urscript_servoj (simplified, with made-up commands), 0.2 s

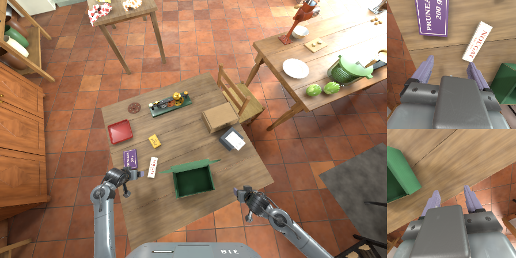R joints -41 44 -22 122 -10 -57 57, 183 -264 137, 21 0 -98, 1 -100 0, 60. L joints -26 2 23 106 -43 -71 29, 269 347 111, 12 0 -99, 11 -99 1, 84. Torso joints 659. Base. Head 0 69. Camera 216 0 986, 36 0 -93, 0 -100 0
right: servoj([-0.7085, 0.7739, -0.3816, 2.1313, -0.1795, -0.9986, 0.9868])
right: rq_move(93)
left: servoj([-0.4493, 0.0312, 0.3939, 1.8435, -0.7548, -1.2337, 0.5095])
left: rq_move(28)
set_torso([0.659])
set_base([0.000, 0.000, 0.0000])
set_head([-0.0012, 1.1990])

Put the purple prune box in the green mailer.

right: servoj([-0.7079, 0.7731, -0.3816, 2.1304, -0.1814, -0.9985, 0.9875])
left: servoj([-0.2605, 0.0541, 0.4590, 1.6617, -0.7858, -1.3141, 0.5035])
left: rq_move(9)
set_head([0.0016, 1.1994])
